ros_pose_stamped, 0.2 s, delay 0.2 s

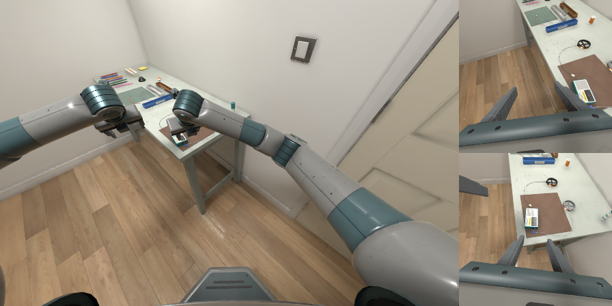R 654 176 129, 52 27 -81, 46 -89 0, 60. L 651 412 159, 54 36 -76, 55 -83 0, 99. Camera 136 1 552, 69 -1 -72, -2 -100 0
right_pose: {position: {x: 0.6539, y: 0.1757, z: 0.1290}, orientation: {x: -0.924, y: -0.225, z: -0.302, w: 0.073}}
right_gripper: {position: 0.0604}
left_pose: {position: {x: 0.6512, y: 0.4121, z: 0.1591}, orientation: {x: -0.898, y: -0.272, z: -0.332, w: 0.100}}
left_gripper: {position: 0.0995}

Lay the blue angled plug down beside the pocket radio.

finished: true
